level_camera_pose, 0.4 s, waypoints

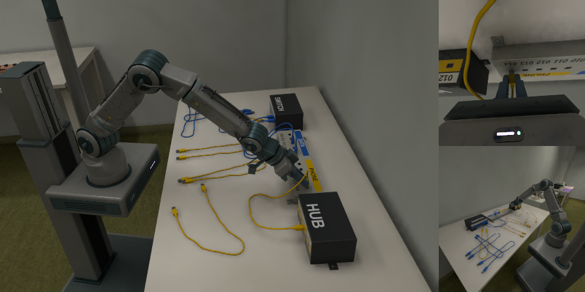R 204 750 939, 67 74 -3, 0 4 100, 13. Base. Camera 816, -4 54 84, 100 8 0
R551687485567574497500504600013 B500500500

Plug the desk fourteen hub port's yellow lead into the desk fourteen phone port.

R551690484566575497500504600000
